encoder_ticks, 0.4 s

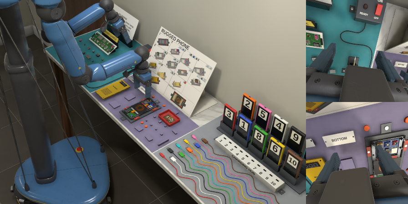R joints -23 8 87 0 -96 -4, 454 -60 847, 0 -1 -100, 45 -90 1, 85. L joints 9 -14 130 0 -96 18, 402 269 967, 34 6 -94, 45 -89 11, 94. Torso joints 768. Base. Camera 189 -1775 2235, 14 75 -65, 98 -18 0
1789,2138,3042,2044,961,2006,85,2155,1889,3528,2047,954,2257,94,768,0,0,2048

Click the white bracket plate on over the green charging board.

1734,2198,2932,2048,1013,2061,85,2154,1889,3528,2047,954,2258,94,768,0,0,2048
